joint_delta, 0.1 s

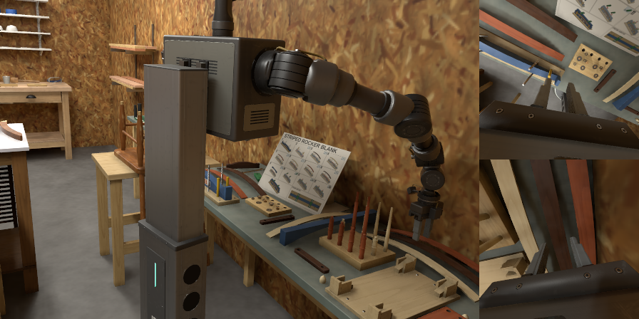R joints 75 32 -125 47 -48 17 -140, 587 -450 75, 0 0 -100, 97 -23 0, 43. L joints 101 45 -115 118 -71 -1 -16, 450 310 282, 0 0 -100, 4 -100 0, 30. Torso joints 895. Base. Camera -744 -962 667, 65 71 -27, 74 -67 5

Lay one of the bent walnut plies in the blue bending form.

R470498483436527538471500 B500500500
